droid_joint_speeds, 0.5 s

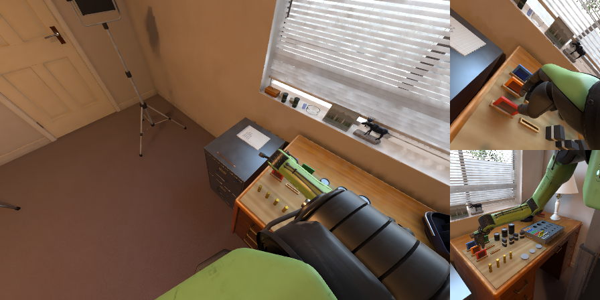R joints -11 41 97 -83 81, 357 -495 106, -8 -7 -99, 28 -96 4, 17, tips 14 31 124, 24 63 126, 6 63 125, -10 40 66. Torso joints 824. Base. Head -28 52. Camera 117 -35 812, 54 -29 -79, -47 -88 0

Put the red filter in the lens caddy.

[-0.01, 0.00, 0.00, 0.00, 0.00, 0.83, 0.000, 0.000, 0.000, 0.000, 0.000, 0.000, 0.000, 0.000, 0.000, 0.000, 0.000, 0.000, 0.000, 0.000, 0.000, 0.031, 0.00, 0.00]
